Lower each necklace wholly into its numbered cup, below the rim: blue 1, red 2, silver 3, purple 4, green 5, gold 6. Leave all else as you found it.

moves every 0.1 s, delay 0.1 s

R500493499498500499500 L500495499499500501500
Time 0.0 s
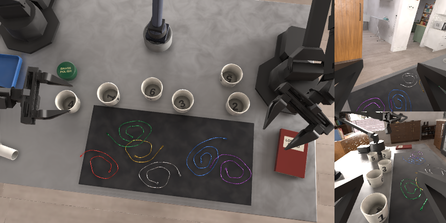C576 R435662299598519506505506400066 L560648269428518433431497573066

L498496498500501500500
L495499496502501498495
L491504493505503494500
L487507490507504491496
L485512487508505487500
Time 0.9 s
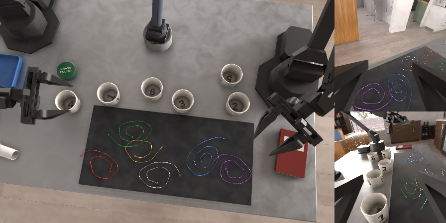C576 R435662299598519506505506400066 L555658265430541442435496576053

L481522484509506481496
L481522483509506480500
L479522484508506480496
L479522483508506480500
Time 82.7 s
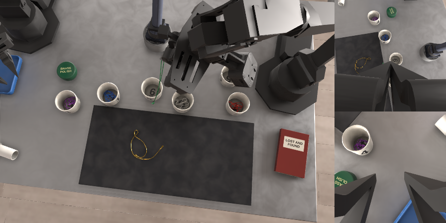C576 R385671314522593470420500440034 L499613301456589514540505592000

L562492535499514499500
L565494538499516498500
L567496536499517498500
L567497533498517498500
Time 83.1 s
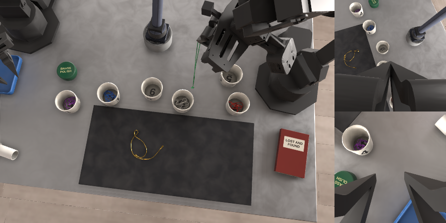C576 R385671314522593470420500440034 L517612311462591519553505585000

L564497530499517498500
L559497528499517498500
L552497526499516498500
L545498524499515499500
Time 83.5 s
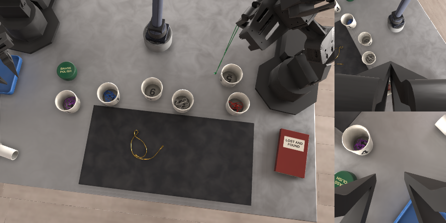C576 R385671314522593470420500440034 L537612319469592524568504574000

L538499521499514499500
L531500518499513499500
L525500514499511499500
L519499511500508500500
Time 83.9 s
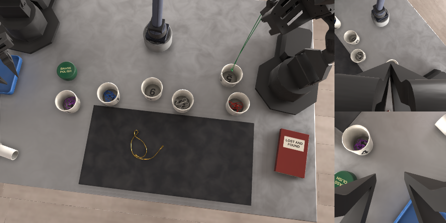C576 R385671314522593470420500440034 L548613325474593526577503563000

L513498508
L507498505500503501500
hold
hold
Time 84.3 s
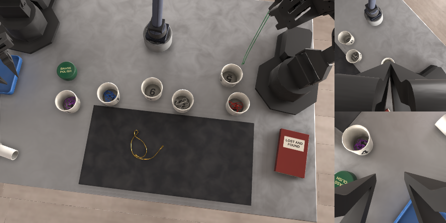C576 R385671314522593470420500440034 L552613326476593527580503560000

hold
hold
hold
hold
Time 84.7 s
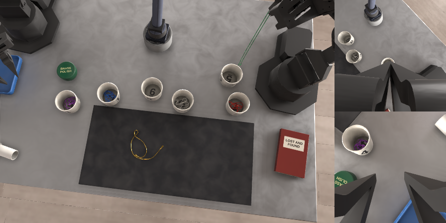C576 R385671314522593470420500440034 L552613327476593528580503560000

hold
hold
L501507501
L501517500499501501500
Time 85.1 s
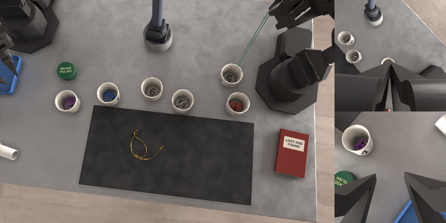C576 R385671314522593470420500440034 L552613327476593528580503560000

L501531500498501501500
L501542500
L502552502498502500500
L503558503
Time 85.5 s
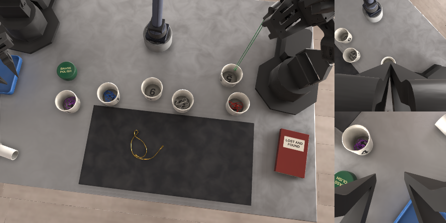C576 R385672314522593470420500440034 L552623326477594526581503559000

L503562502498502500500
L503564500
L501565500498502500500
L499565500
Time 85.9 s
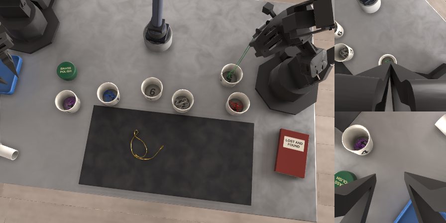C576 R385672314522593470420500440034 L553643326478594525581503558000

L499565501499502500500
L500564503499502500500
L500563503
L499561504500502499500
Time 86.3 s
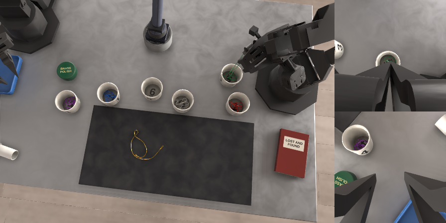C576 R385672314522593470420500440034 L553663326479595524582503557000

L498557503
L498552502500502500500
L499547502500502501500
L499543503500502501500
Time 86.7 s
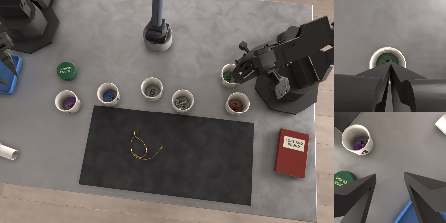C576 R385672314522593470420500440034 L553682327481595524583502555000

L497539505500502501500
L496535506500502500500
L496528506500502500500
L497521504
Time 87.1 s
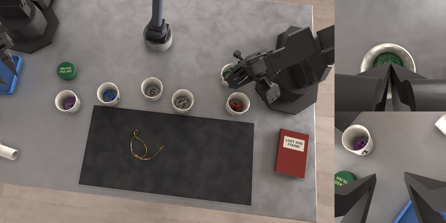C576 R385672314522593470420500440034 L552694328481595525584503554000

hold
L499506502501501501500
L499502501
hold
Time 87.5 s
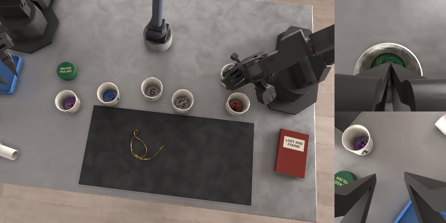C576 R385672314522593470420500440034 L552698329482595525585502553000

hold
L499500499500499501512
hold
hold
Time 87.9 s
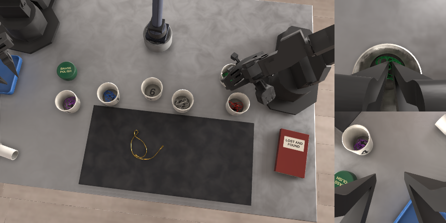C576 R385672314522593470420500440034 L552698329482595526585502552008

hold
L499499500500500500500
hold
hold
R509498494498498500500 L496488497499498501500
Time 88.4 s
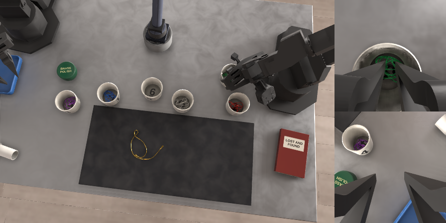C576 R385672314522593470420500440034 L552699329482595526585502552012

R519501489499495500500 L494477494499497502500
R536505483500491501500 L492464491499495503500
R549506477500488502500 L492457488499494504500
R558507472500486502500 L495458482499490503500
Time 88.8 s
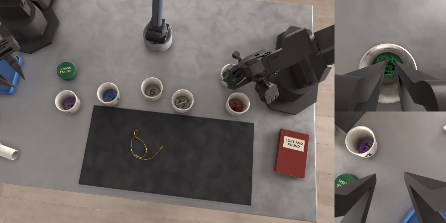C576 R391674312523593473423500436034 L552693328481595525584502555012

R563508469499486502497 L497462477499487503504
R565509467500487503500 L499469469500482503500
R566510467499488503500 L499476464500479503505
R568510468500489503500 L500480460500477503500
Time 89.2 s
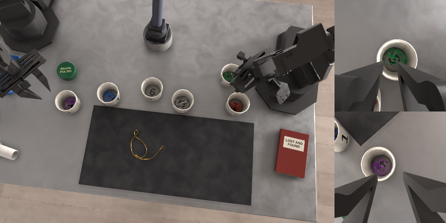C576 R409678304523595479433500425031 L552683321477595522575503566018

R568510469500491503500 L501483459501476503503
R567510469499493503500 L502484459501476503500
R567511469499494503500 L503485458501476503500
R568511469499494503500 L503486458500477503500
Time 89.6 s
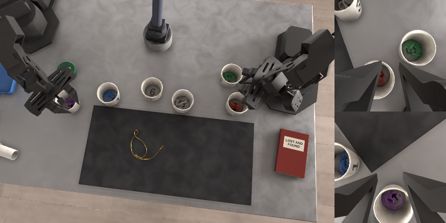C576 R429684295521596483441498419031 L554680309472594517556502583021

R570511470499495503500 L503485458500477503505
R571509470499496503500 L502484457499478504500
R572506470499497503500 L502483456499478504500
R570505471500498502500 L502483455498479504500
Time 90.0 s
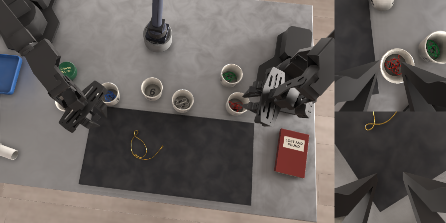C576 R449689286517597485445497417031 L556677297467594510534502594026

R565504473500498502500 L502483454498480504505
R554502478499499501500 L502484455498482503500
R542498483499500501500 L502485455498483503500
R528494489 L501485457498484503500
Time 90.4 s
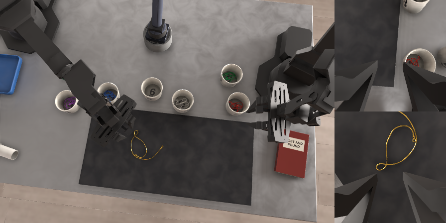C576 R468694278513598487446496416031 L557674284464593502514503599031

R516491493498500499500 L501485459498486503503
L500486465498488503500
L500488472498491503500
L499490481
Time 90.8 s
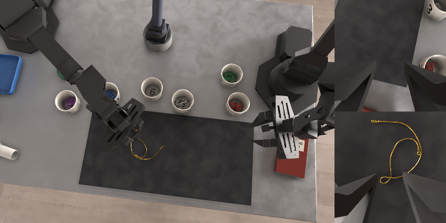C576 R472695276512598487446496416031 L558671274462593497500503600034

hold
hold
hold
R505495498499500500494
R505500498500500502487
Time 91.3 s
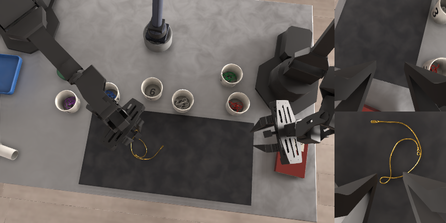C576 R472695276512598487446496416031 L558671271462592496497503600034

R506508498502500504500
R507512498503500505495
R506513498502500505500
R505510499501500503500
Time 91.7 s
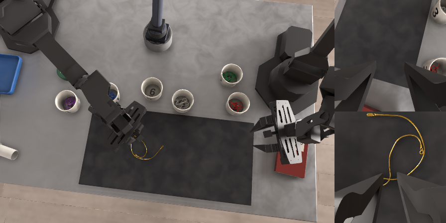C576 R472699276507599491446496416017 L558671271462592496497503600034

R506506498500500501500
R507501498
R507497497
hold
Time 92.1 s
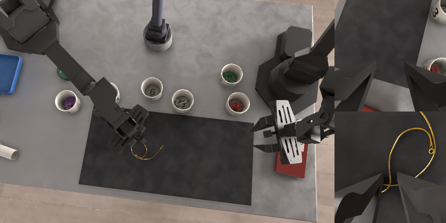C576 R471704276502600494446496416017 L558671271462592496497503600034

hold
R506496498498500498483
hold
hold
hold
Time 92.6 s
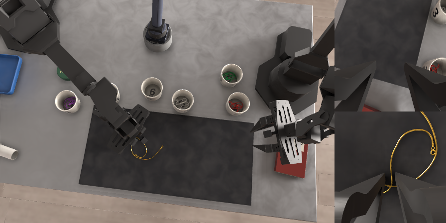C576 R472704277502600494447496415008 L558671271462592496497503600034

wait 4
R502482494497501497500
R503468496495500495500
R502453496493500492500
R502437496492500489500
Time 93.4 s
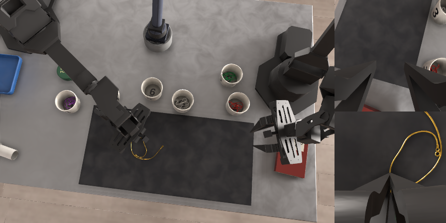C576 R473704277503600494447496415000 L558671271462592496497503600034

R502423497490500486500
R500416497489499484500
R499410498489500483500
R499407498488500483500
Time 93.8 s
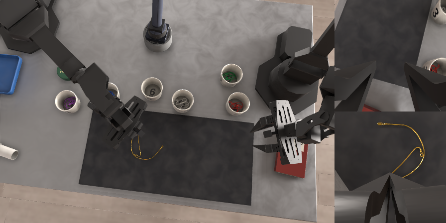C576 R473690278512598487447496415000 L558671271462592496497503600034

R498406499489500483500
R497407500489499484500
R493407504490499485500
R491408508491500487500
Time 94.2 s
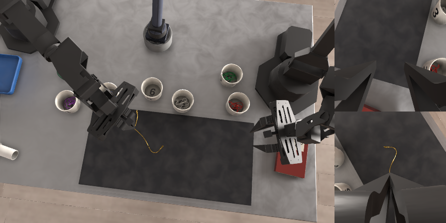C576 R473667278527594479447496415000 L558671271462592496497503600034

R491406514492500489500
R494406519493500490500
R494410522494499491500
R494416523494499492500
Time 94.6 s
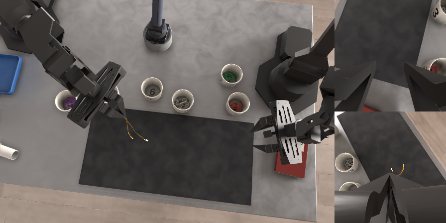C576 R471646281535590474447496415000 L558671271462592496497503600034

R494427522
R494439518495499494500
R495454513
hold
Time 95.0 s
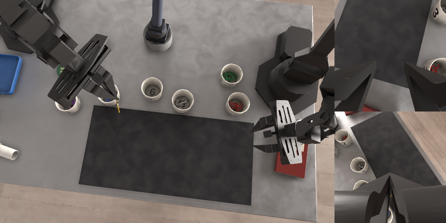C576 R469628286538588472447496415000 L558671271462592496497503600034

hold
hold
hold
hold
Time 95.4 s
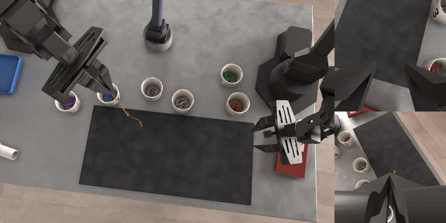C576 R469625287539588472448496415000 L558671271462592496497503600034

hold
hold
hold
hold
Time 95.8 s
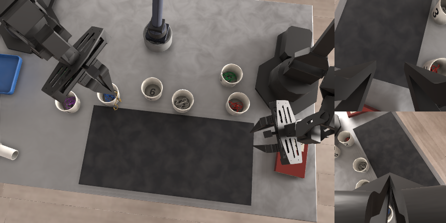C576 R469625287539588472448496415000 L558671271462592496497503600034

hold
hold
hold
hold
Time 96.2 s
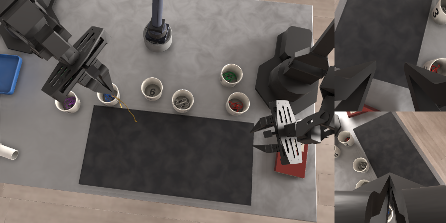C576 R469625287539588472448496415000 L558671271462592496497503600034

hold
hold
hold
hold
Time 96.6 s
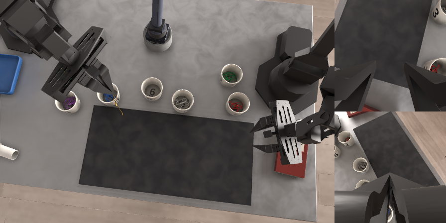C576 R469625287539588472448496415000 L558671271462592496497503600034

hold
hold
hold
hold
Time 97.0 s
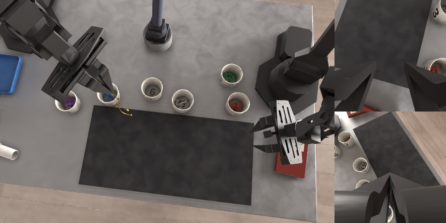C576 R469625287539588472448496415000 L558671271462592496497503600034

hold
hold
hold
R501477508496499495500
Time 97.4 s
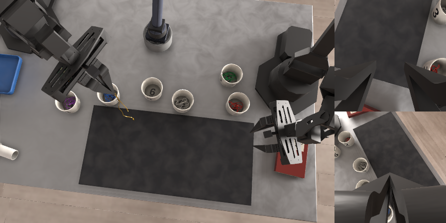C576 R469625287539588472448496415000 L558671271462592496497503600034

R503476512496498495500
R505476517496497495500
R508478523497495496500
R511479530498493496500
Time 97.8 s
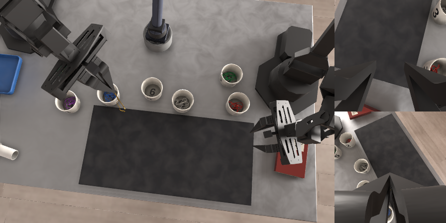C576 R469624288540587471448496414000 L558671271462592496497503600034

R513479536498492496500
R515478541498491496500
R517478544497490497500
R519477544497490497500
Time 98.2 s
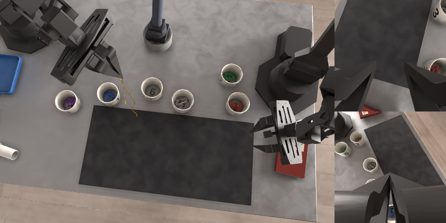C576 R474622296543587475454496411000 L558671271462592496497503600034

R518477543497490497500
R516478538498491497500
R513478532498493496500
R510481525498495497500
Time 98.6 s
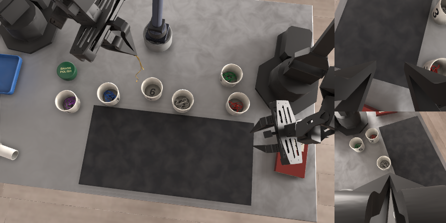C576 R480622308544587479464496407000 L558671271461592496497503600034

R508485520498496497500
R505486514
hold
hold
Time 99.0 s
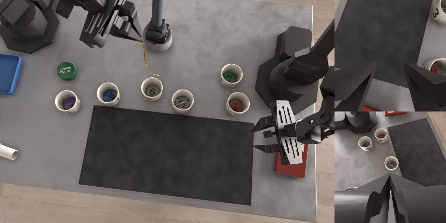C576 R484621314545587481469496405000 L558671271461592496497503600034

hold
hold
hold
hold
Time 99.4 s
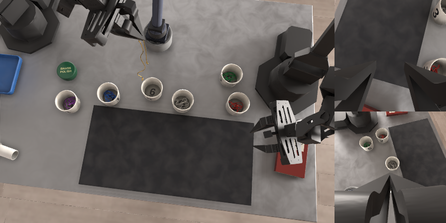C576 R484621315545587481469496405000 L558671271461592496497503600034

hold
hold
hold
hold
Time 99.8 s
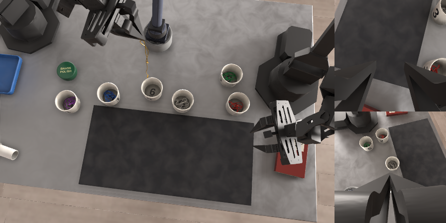C576 R484620315545587481469496405000 L558671271461592496497504600034

hold
hold
hold
hold
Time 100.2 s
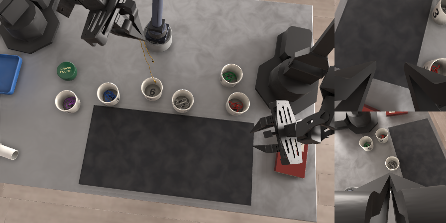C576 R484620315545587481469496405000 L558671271461592496497504600034

hold
hold
hold
hold
